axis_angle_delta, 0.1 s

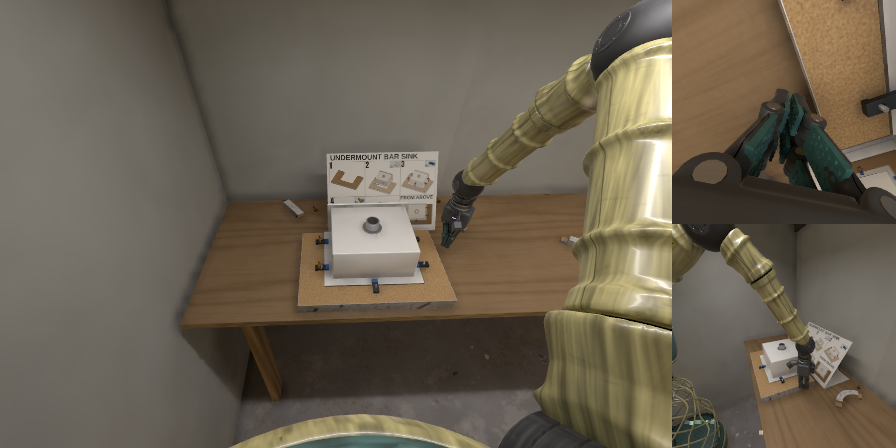R 675 -623 915, 1 -1 -100, 83 56 0, 3. Base. Head -19 41. Camera 130 -28 1609, 71 -24 -66, -32 -95 0

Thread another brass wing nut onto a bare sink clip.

position: -1.0 0.8 1.8; rotation: 0.01 0.02 1.00 22.5; gripper: 0.0
base: 0.0 0.0 0.0
